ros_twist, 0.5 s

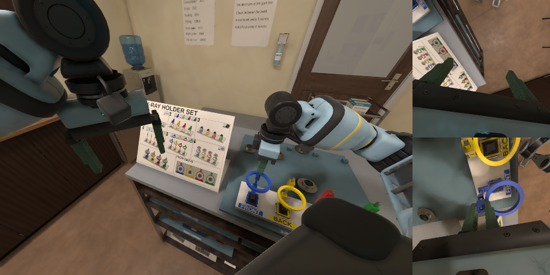R 375 -344 1007, 0 1 -100, -64 77 0, 15. L 432 5 1161, 0 0 -100, 0 100 0, 110. Base. Camera 178 -40 1357, 72 -37 -59, -45 -89 0

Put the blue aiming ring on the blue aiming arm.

right_twist: {linear: {x: 0.000, y: 0.000, z: -0.023}, angular: {x: 0.00, y: 0.00, z: 0.00}}
right_gripper: {position: 0.008}
left_twist: {linear: {x: 0.000, y: 0.000, z: 0.000}, angular: {x: 0.00, y: 0.00, z: 0.00}}
left_gripper: {position: 0.110}
cmd_vel: {linear: {x: 0.000, y: 0.000}, angular: {z: 0.000}}
